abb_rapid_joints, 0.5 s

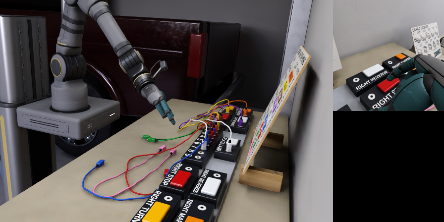R joints 16 7 2 129 56 -14 4, 515 -127 164, 57 21 -79, 40 -92 4, 36, tips 13 8 104, 13 75 106, 6 36 62. Torso joints 566. Base. Camera 777 -897 432, -33 90 -29, 93 36 6
MoveAbsJ [16.0,7.1,1.8,129.1,55.9,-13.9,3.7], vmax, fine, tool0;
g_MoveTo 35.6;
Set_thumb [13.1,7.5,104.5];
Set_index [12.9,75.2,105.6];
Set_middle [5.6,36.2,62.0];
Set_torso [565.5];
Set_base [0.0,0.0,0.0];

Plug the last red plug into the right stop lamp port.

MoveAbsJ [21.7,23.1,-5.6,111.6,106.9,-15.2,-52.5], vmax, fine, tool0;
g_MoveTo 15.1;
Set_thumb [13.2,21.8,104.6];
Set_index [12.9,60.6,105.5];
Set_middle [5.6,37.0,61.7];
Set_base [0.0,0.1,0.0];
